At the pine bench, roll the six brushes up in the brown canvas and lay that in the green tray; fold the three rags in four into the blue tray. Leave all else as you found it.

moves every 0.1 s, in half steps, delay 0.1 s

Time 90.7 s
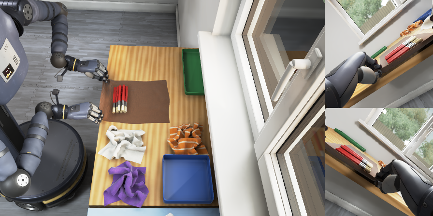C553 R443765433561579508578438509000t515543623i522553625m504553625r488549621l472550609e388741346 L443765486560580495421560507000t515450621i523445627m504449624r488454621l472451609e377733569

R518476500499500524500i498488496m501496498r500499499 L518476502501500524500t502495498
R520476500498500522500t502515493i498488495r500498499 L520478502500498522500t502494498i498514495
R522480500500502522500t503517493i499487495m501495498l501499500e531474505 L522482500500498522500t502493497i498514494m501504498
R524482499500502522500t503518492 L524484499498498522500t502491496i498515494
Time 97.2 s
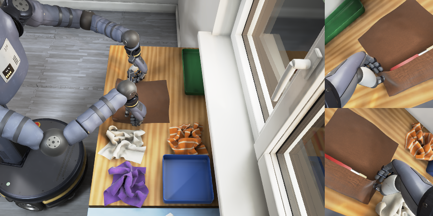C553 R477763434453588510588547501011t515534625i521560625m504560625r488560621l472562609e419718373 L476763487454588489412453498013t515467625i521440626m504440626r488440622l473437609e419726546

hold
L502498500
hold
Rt500497500i500503500m500503500r500503500l500503500 Lt500503500i500497500m500497500r500497500l500497500
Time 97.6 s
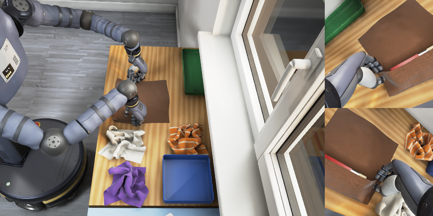C553 R477763434453588510588547501016t515531625i521562625m504562625r488563621l472565609e419718373 L476763487454588489412453498017t515469625i521437626m504437626r488437622l473434609e419726546

hold
R500498500t500497500i500503500m500503500l500503500 L500498500t500503500i500497500r500497500l500497500
R502494500t500497500i500503500m500503500r500503500l500503500 L502492500500500498500t500503500i500497500m500497500r500497500l500497500
R504490500500500498500t500497500i500503500m500503500r500503500l500503500 L506486499500500496500t500503500i500497500r500497500l500497500
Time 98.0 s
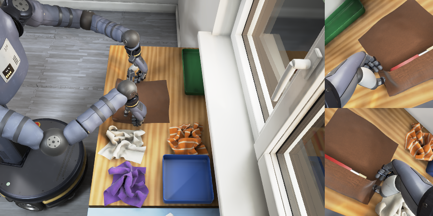C553 R477763434453588510588547501022t515529625i521565625m504565625r488566621l472568609e419718373 L476763487454588489412453499023t515472625i521434626m504434626r488434622l473432609e419726546

R508482499500500496500i500503500 L508480501499500494500
R510478499499500494500t500497500i500503500m500502500r500502500l500502500 L510476501501500494500t500503500i500498500m500498500r500498500l500498500
R512474499499500492500 L512474501501500492500t500502500
R514474498501500492500t500498500m500502500r500502500l500502500 L514472500499500492500t500502500i500498500m500498500r500498500l500498500
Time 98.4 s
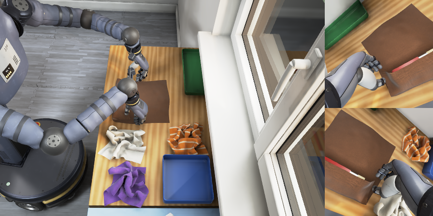C553 R479759434456589509590544501028t515526625i521568625m504568625r488569622l472571609e420717373 L478759487457590489410457498028t515475624i521431626m504432626r488431622l473429609e420725546

R516474500501500490500 L518474502499500490500i500499500l500499500
R516478502501500490500 L520480502501500488500
R510486501 L514490500
R502496500500500498500
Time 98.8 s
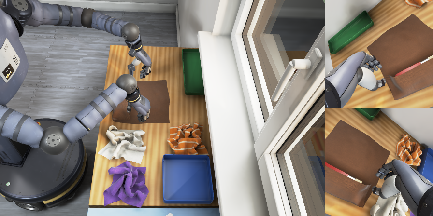C553 R482754433462592510593538501031t515524625i521570625m504570625r488571622l472573609e421714373 L482753487464593489407464499032t515476624i521430626m504430626r488429622l472427609e421723546

hold
hold
R517496504501500492500t500499500i500501500m500501500r500501500l500501500 L518498500499500488500t500501500i500499500m500499500l500499500
R533494508502500484500t500498500i500502500 L536498500498500478500t500502500r500499500l500498500
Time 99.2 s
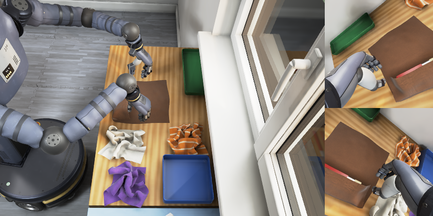C553 R483754433463592510593537501031t515524625i521570625m504570625r488571622l472573609e421714373 L483753487465593489406465498032t515476624i521430626m504430626r488429622l472427609e421723546

R542496514502500478500 L546500499499500474500
R546502513501502476500m500501500r500501500l500501500e503498508 L550504499499498474500i500499500m500499500r500498500
R548504513501502476500e503498510 L548506499499500474500r500499500
R548504513502500478500t500499500i500501500m500501500r500501500l500501500e501500512 L546508499500500478500
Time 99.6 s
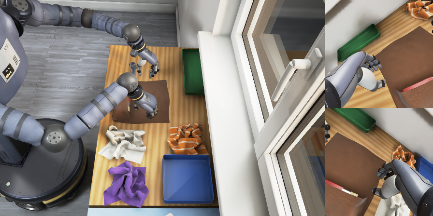C553 R492753436477597511597523501034t515522625i521571625m504571626r488572622l472573609e421714375 L493753487482598488402482498035t515478624i521429626m503429626r488428622l472426609e421724546

R544506513502500480500 L542512497498500482500
R541510510502500482500 L536518498498500486500
R537514506500500486500 L532520498501500490500
R533518504501500490500 L528520499501500492500
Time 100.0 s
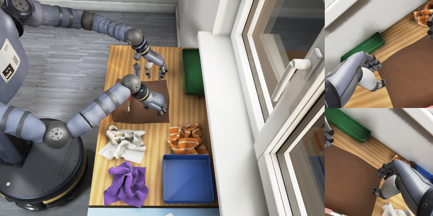C553 R502755439492599512600507502036t514522625i521572625m504572626r488573622l472574609e422714378 L503756487496599487400496499035t515478624i521428626m503428626r488427622l472425609e421726544

R531520505501500492500 L520520500499500494500
R527518505499500494500 L512520499
R517518504500500496500 L504518500
R510518501 L500518500
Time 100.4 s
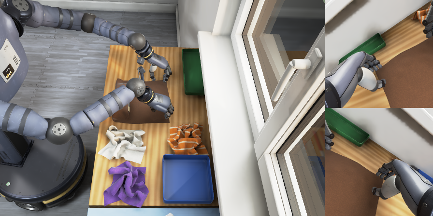C553 R510759440498599512600502502036t514522625i521572625m504572626r488573622l472574609e422714383 L508761486500599488400500499035t515478624i521428626m503428626r488427622l472425609e421727542

R504518500500502498500 L500512500
R502516500 L500506500
R500512500 L500502500
R498508500
